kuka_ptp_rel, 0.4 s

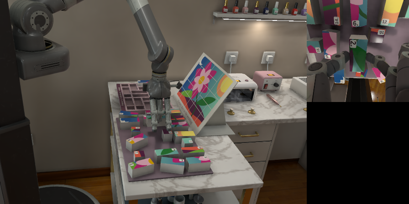R joints -1 61 -48 115 61 50 15, 426 -302 100, 1 0 -100, -56 -83 0, 33, tips 0 -30 176, 30 103 173, 0 26 178, -30 105 171. Torso joints 868. Base. Camera -403 -1050 717, 66 61 -44, 70 -71 6

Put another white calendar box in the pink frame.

PTP_REL {A1 -5.30, A2 -3.98, A3 2.08, A4 1.70, A5 -3.50, A6 -3.13, A7 -7.19}
GRIP(18.1)
SET_ring({ring_x 0.0, ring_y -6.7, ring_z 2.6})
